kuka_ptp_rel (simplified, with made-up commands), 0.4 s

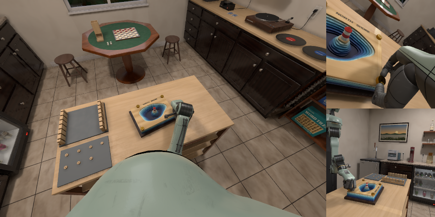R joints 25 8 113 13 -84 -23, 581 -169 62, 4 -6 -100, 100 -1 4, 9, tips 22 36 128, 24 75 130, 8 54 76, -13 52 67. Torso joints 624. Base. Camera 103 -10 796, 59 -9 -81, -15 -99 0

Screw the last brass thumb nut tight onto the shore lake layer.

PTP_REL {A1 -7.00, A2 -1.99, A3 2.19, A4 -19.52, A5 0.70, A6 34.80}
GRIP(0.0)
